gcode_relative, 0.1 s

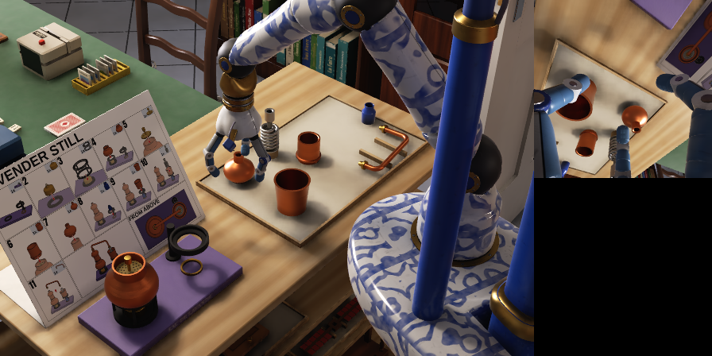R 440 248 156, 0 1 -100, 93 37 0, 86, tips 0 -51 147, 44 26 147, -44 25 146. Base. Camera -781 841 1221, 68 -37 -63, -48 -88 0

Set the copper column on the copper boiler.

G91 G1 X10.6 Y-21.3 Z-3.8 A0.0 B0.0 C0.0 S86.1
